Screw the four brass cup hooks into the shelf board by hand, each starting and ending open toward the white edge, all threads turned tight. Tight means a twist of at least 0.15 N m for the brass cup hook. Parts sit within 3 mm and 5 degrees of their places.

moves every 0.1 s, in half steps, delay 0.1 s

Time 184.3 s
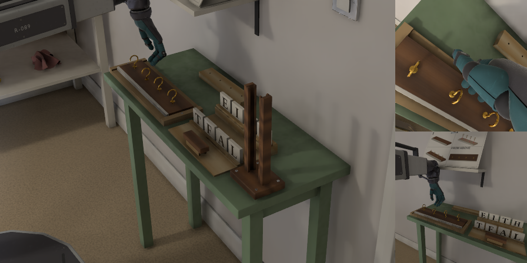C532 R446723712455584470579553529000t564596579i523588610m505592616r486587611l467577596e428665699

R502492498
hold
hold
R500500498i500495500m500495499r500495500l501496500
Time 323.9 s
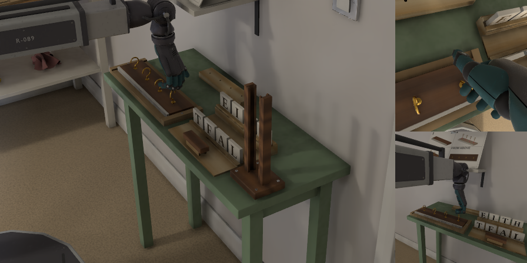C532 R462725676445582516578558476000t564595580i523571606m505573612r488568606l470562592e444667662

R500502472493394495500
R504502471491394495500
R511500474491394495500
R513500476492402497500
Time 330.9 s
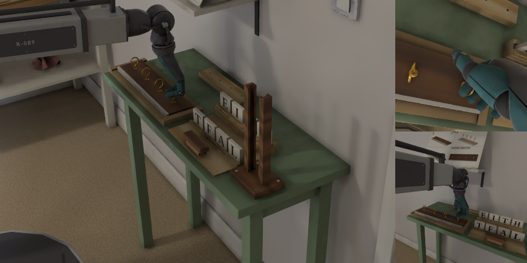C532 R462732673444583504582556491000t564595580i523570606m504573611r488568606l470562592e444673662

R513498525505602507500
R519498522507604507500
R522498517509604509500i499501499m502500501
R526500513511602507500m502499501
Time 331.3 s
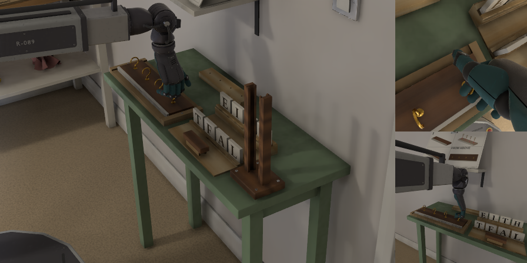C532 R465731680460579546551561440000t564595580i523570606m504574612r488568606l470562592e445673662

R527500509511602505500
R529498502510602503500
R528500498510602501500i498502501m503499500
R527500493510604499500m503498500
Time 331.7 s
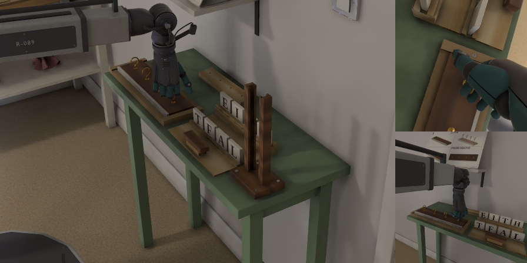C532 R472730682503574567496567426000t564595580i523570605m504574613r488568606l470562592e444673661

R527500489510604501500m503498499
R522500485510602503500i499502502
R518502484508592503500m502498499
R509502493502532500500i499503502m502497499
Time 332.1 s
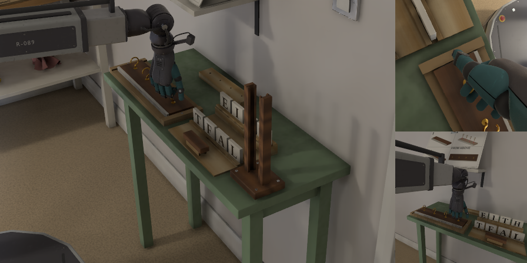C532 R478730679549571550447570453000t564595580i522570605m505574613r488568606l470562592e443673661

R501500506498472498500
R499490506498464498500m501497498
R502478502
R502472500m500497498
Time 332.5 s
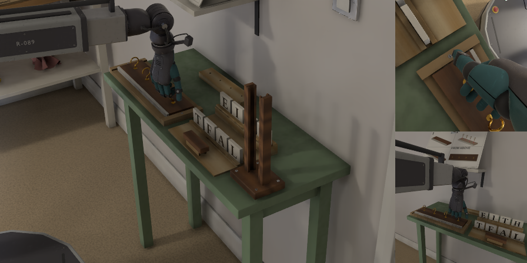C532 R478728679546571553451570448000t564595580i522573607m506572612r488568606l470562592e443671661

R500474500500492498500i501499499m499500500
R493484505498456498500i501498499m499501501
R485496510494416499500m499502501
R479502511494398499500
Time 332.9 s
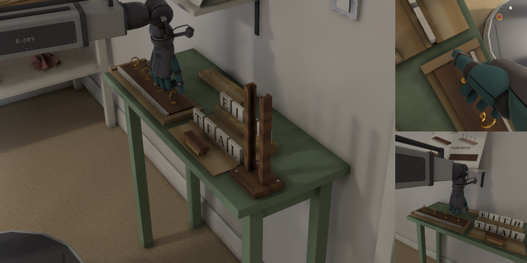C532 R477724680533572561464570438000t564595580i522572606m505572611r488568606l470562592e443668661

R477502507492394501500
R476502503490394499500
R475502497490394497500
R475504491491394495500
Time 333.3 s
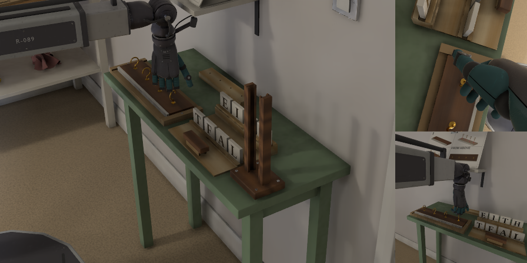C532 R469725682482576562521565427000t564595580i522571606m505573612r488568606l470562592e445668662

R478504487491394495500
R482502482493394493500
R485502478495394493500
R489502473495394493500
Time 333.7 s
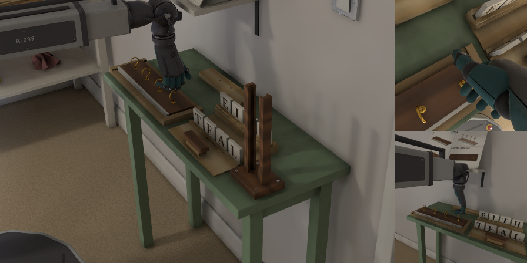C532 R463725677448581528571559462000t564595580i522571606m505573612r488568606l470562592e444668662

R492502471495394493500
R500502472495394495500
R505502473493394495500
R511500474491394495500
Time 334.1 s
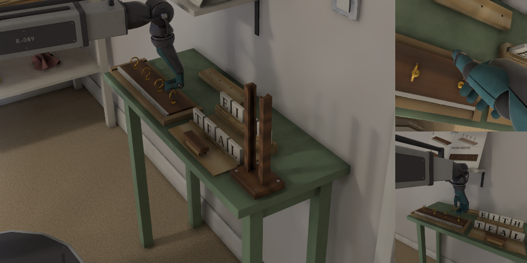C532 R462726670449584481580555523000t564595580i522571606m505573612r488568606l470562592e443668661

R513500476491402495500
R510500485494438497500
R505500493498478500500
hold
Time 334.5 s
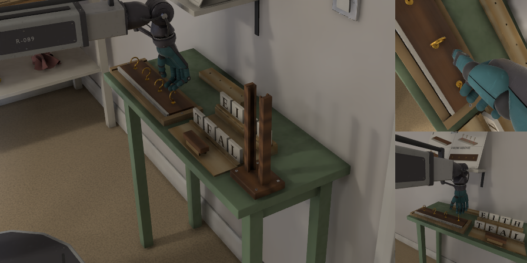C532 R465726665471583452557555561000t564595580i522571606m505573612r488568606l470562592e443668661

R502500500500500500500
R502502500
R500512498
R500524498
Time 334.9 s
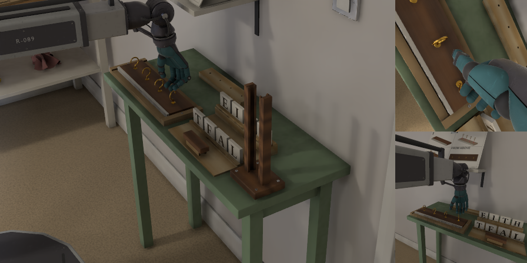C532 R465726665471583452557555561000t564595580i522571606m505573612r488568606l470562592e443669661

R502530498
R502526500500508500500
R495516509504542501500
R488506518509580505500
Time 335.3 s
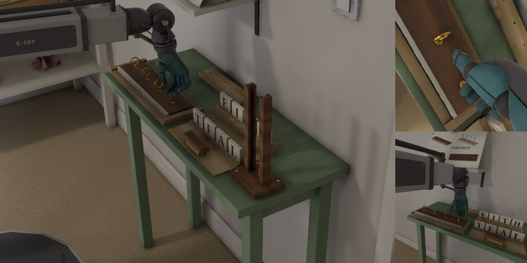C532 R465732665468583454561555557000t564595580i522571606m505573612r488568606l470562592e443673661

R489502522509598505500
R493502525509602505500
R499500526507602505500
R504500528505602507500
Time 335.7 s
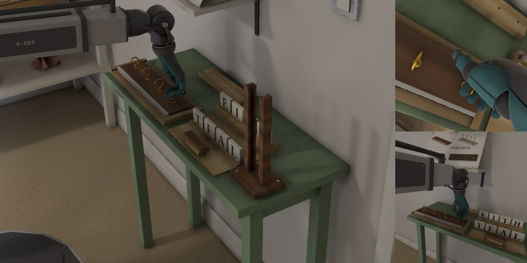C532 R462732672445583493583555507000t564595580i523570606m504573611r488568606l470562592e443673662

R509500527505602507500
R513500525505604507500i499502500
R519500522507602509500m502500501
R522498517509602509500m502500501
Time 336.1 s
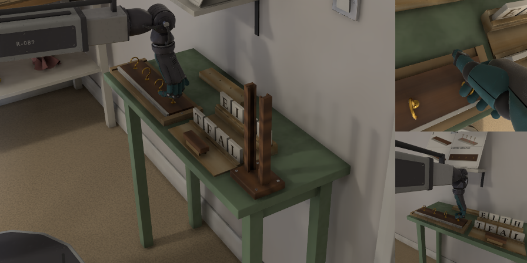C532 R464732678453580537563559450000t564595580i523570605m504573611r488568606l470562592e445673663

R526498513511604507500i499502501
R527500509511602505500m502499500
R529500502510602503500
R528500498510602501500i499502501m502499500
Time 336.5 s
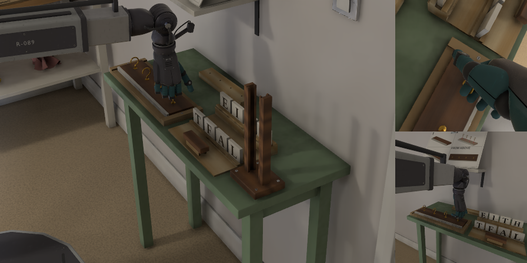C532 R470731682491576565510565425000t564595580i523570605m504574612r488568606l470562592e445673661

R527500493510602501500
R527500489510602501500i498503501m502498499
R524502483510604501500
R520502483508592503500
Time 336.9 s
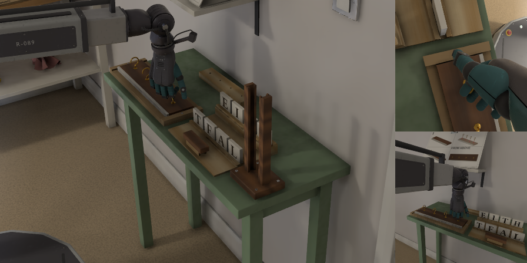C532 R477730680540572557457570443000t564595580i522570606m505574613r488568606l470562592e443673661

R507502495504532501500i499503502m502497499
R499500506500472498500
R499490506498464496500
R500478502m501499499
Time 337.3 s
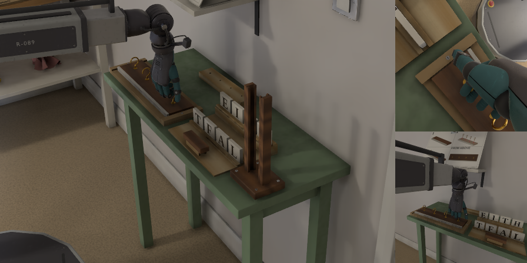C532 R478730679547571552449570450000t564595580i522572607m506572612r488568606l470562592e443672661

R502474500
R500474500500492500500i501498499m499501500
R493484505498456500500
R485496512494416499500m498502501
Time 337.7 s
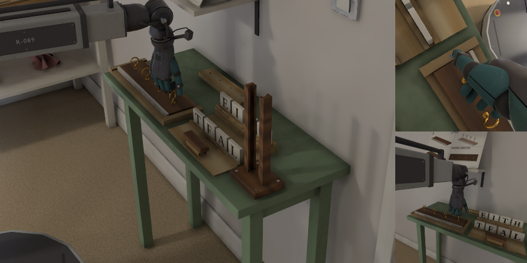C532 R478724680543571556455570445000t564595580i522572607m506572611r488568606l470562592e443668661

R479502511492398499500
R477502507492394501500
R476502501492394499500
R475504497490394497500
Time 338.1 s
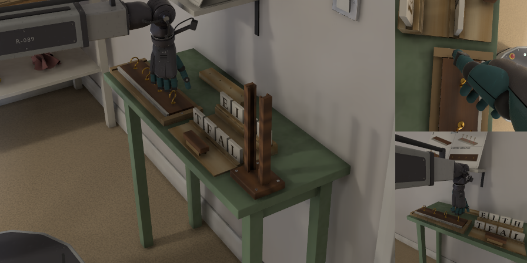C532 R470725682488575565514566426000t564595580i522571606m505573612r488568606l470562592e445668661

R477504491489394495500
R478502487491394495500
R480502482493394493500
R483502478495394493500
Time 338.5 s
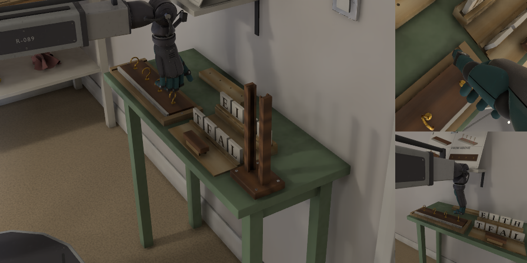C532 R465725679453580538561560449000t564595580i522571606m505573612r488568606l470562592e445668663

R489502473495394493500
R494502470495394495500
R500502472495394495500
R505502473493394495500
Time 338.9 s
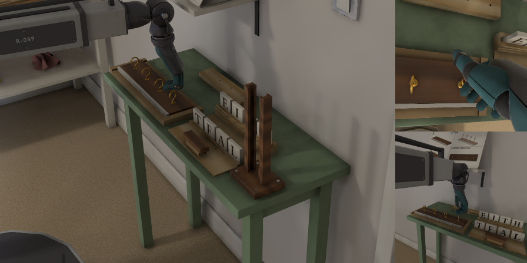C532 R462726672445583492583556507000t564595580i522571606m505573612r488568606l470562592e443668661

R511502474491394495500
R513500476491400495500
R510500485494438497500
R505500493498478500500
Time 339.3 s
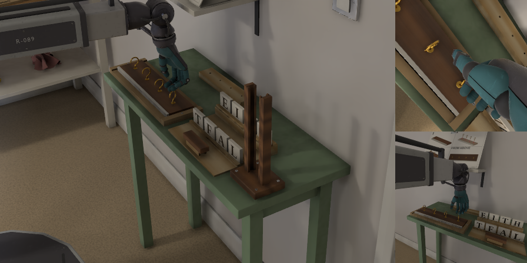C532 R465726665469583454559555559000t564595580i522571606m505573612r488568606l470562592e443668661

hold
hold
R502512500
R502524500
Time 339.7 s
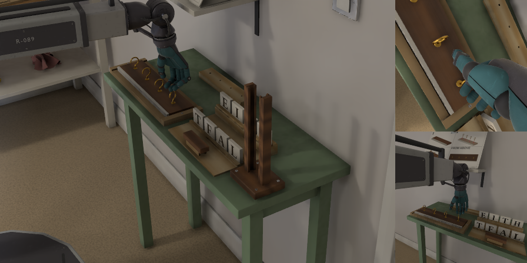C532 R465726665470583452557555561000t564595580i522571606m505573612r488568606l470562592e444669661

R500530498
R500526500500508500500
R495516509504542501500
R490506517508580503500
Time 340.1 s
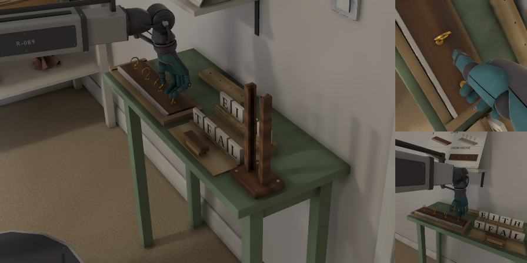C532 R465732666467583454560555557000t564595580i522571606m505573612r488568606l470562592e444673662

R491500521509598505500
R493500525509602505500m501500500
R497500527507604505500
R504500528505602505500
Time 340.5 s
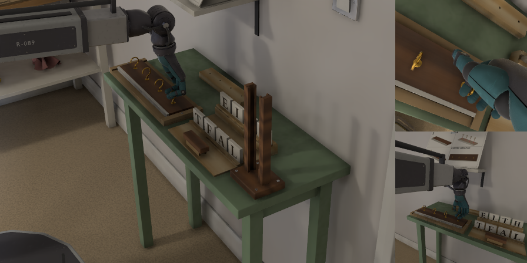C532 R462732672445583493583555507000t564595580i523570606m503573612r488568606l470562592e443673662

R509498527505602507500i499501499m502499500
R513498525507602507500
R519498522507602507500
R522498517509602507500m502498500
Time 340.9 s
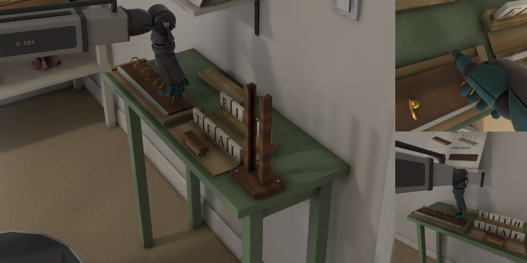C532 R464732678453580537563560450000t564595580i523570605m504574612r488568606l470562592e445673663

R526498513511602507500
R527498509511602505500i499501501m503497499
R529498502510602503500
R528498498510602501500
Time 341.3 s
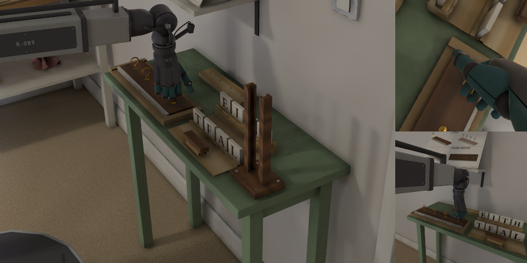C532 R470731682491576565510566425000t564595580i523570605m505574612r488568606l470562592e445673661

R527498493510602501500
R527498489510602501500i498501501
R524500483508602501500m501497499
R520500483506592503500
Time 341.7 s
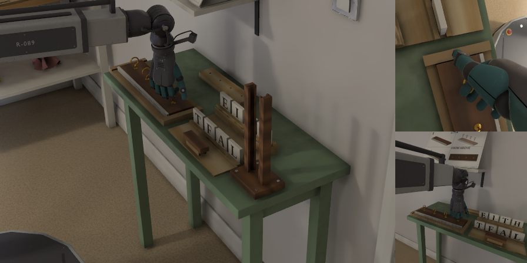C532 R477730680540571558457570443000t564595580i522570606m505574612r488568606l470562592e443673661

R509500493502532502500m501497499
R499500506500472498500
R497490506498464496500m501497499
R500476502
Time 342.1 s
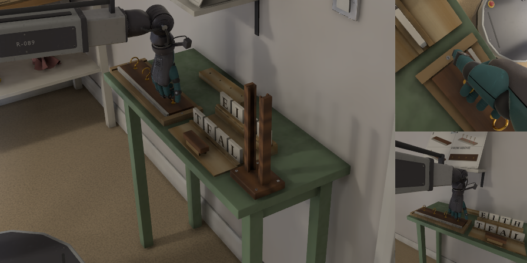C532 R478730679547571552449570450000t564595580i521571606m506573612r488568606l470562592e443673661

R502470500
R500474500500492500500i501500500m500501500
R493486505498456500500i501499499
R485496510494416499500m499502501
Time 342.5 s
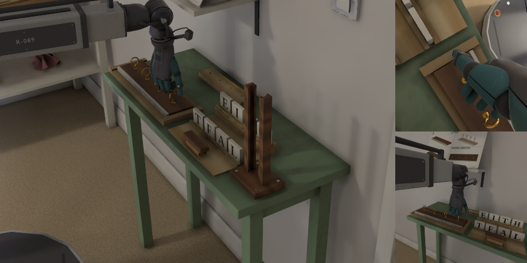C532 R477725680538571558459570441000t564595580i522571606m506571611r488568606l470562592e443668661

R479502511492398499500
R477502507492394501500
R476502501492394499500
R475504497490394497500
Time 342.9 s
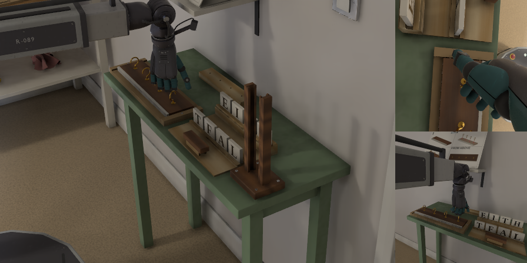C532 R471725682494575566506566425000t564595580i522570606m505573612r488568606l470562592e445668661

R475504491489394495500
R478502487491394495500
R482502482493394493500
R485502478495394493500
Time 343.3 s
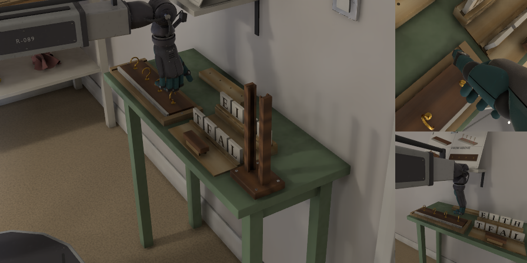C532 R464726678451580533567559455000t564595580i522570606m505573612r488568606l470562592e445668663

R489502473495394493500
R492502471495394493500
R498502472495394495500
R505502473494394497500
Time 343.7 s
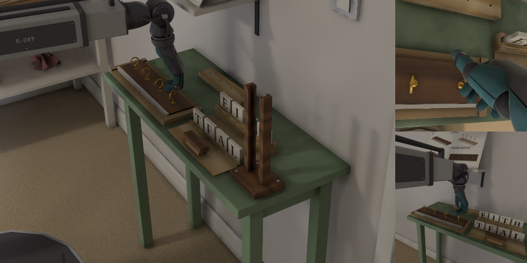C532 R462726671447583486582555516000t564595580i522570606m505573612r488568606l470562592e443668661

R513502474491394495500
R515500476491402495500
R510500485494438497500
hold
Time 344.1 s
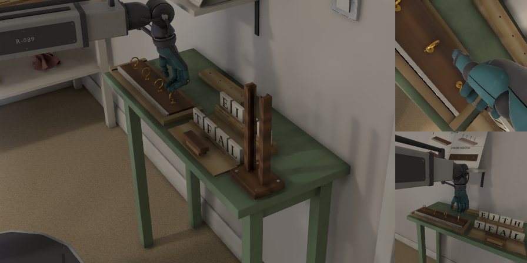C532 R465726665469583454559555559000t564595580i522570606m505573612r488568606l470562592e443668661

hold
hold
R500512498
R500524498
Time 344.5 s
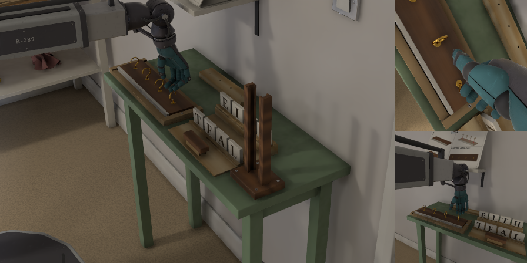C532 R465727665471583452557555561000t564595580i522570606m505573612r488568606l470562592e443669661

R502530500
R502526502502506500500
R495516509504542501500
R488506516507580505500
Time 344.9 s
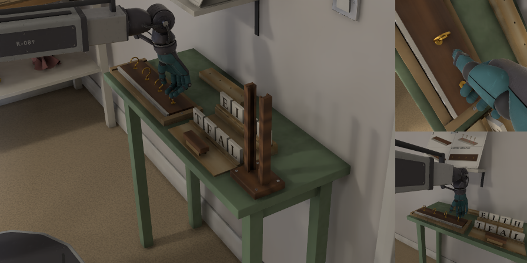C532 R465732666468583455560555558000t564595580i522570606m505573612r488568606l470562592e443673661

R489500522509598505500i501501501
R493500525509602505500
R499500526507602505500
R504500528507602507500i499502501m501500499
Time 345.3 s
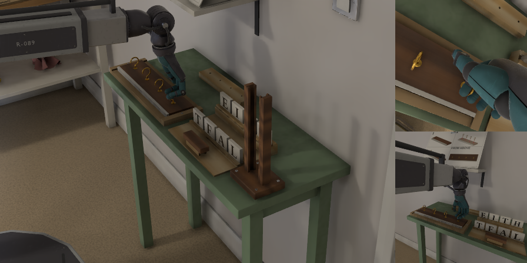C532 R462732671445583493583555507000t564595580i523570606m504573612r488568606l470562592e443673662

R509500527505604507500
R513500527505602507500m502500500
R519500522507602509500
R522498517509602509500m502499500
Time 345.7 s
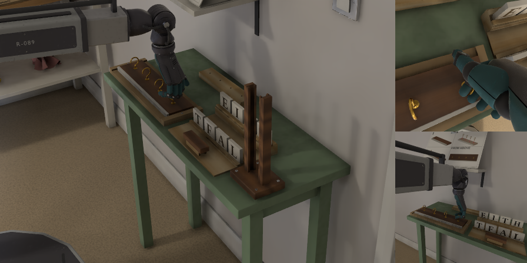C532 R464732678453580537563559450000t564595580i523570606m504574612r488568606l470562592e445673663

R526500513511602507500
R527500509511602505500i498502500
R529500502510602503500m502498499
R528500498510602503500
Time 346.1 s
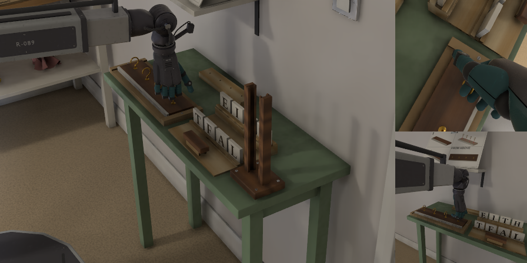C532 R470731682491576565511565425000t564595580i523570606m504574612r488568606l470562592e445673661

R527500493510604501500i499503501m503497499
R525500489510604501500
R522500483510604501500
R520500483508592503500m501497499
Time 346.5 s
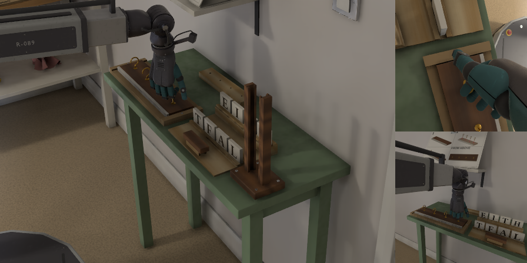C532 R477731680540572557457570443000t564595580i522570605m506574612r488568606l470562592e443673661

R509502493504530501500m501497499
R499502504500470498500
R497492506498466496500i499502501
R501478504500486498500
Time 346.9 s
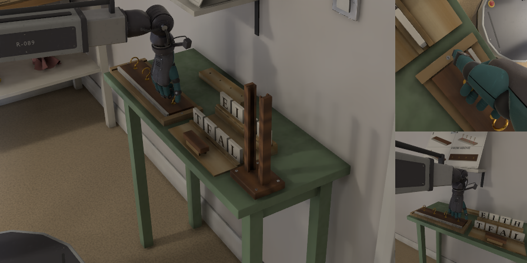C532 R478730679547571552449570450000t564595580i522572606m506570611r488568606l470562592e443673661

R502470500500496500500m500502501
R500474500500492500500i501498499
R493484505498456498500m499502501
R485496510494416499500
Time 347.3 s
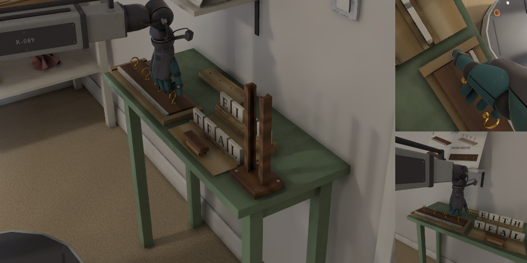C532 R478725680543571556455570445000t564595580i522572606m506572612r488568606l470562592e443668661

R479502511492396499500m499501500
R477502507492394499500
R476502501492394499500
R475504497490394499500
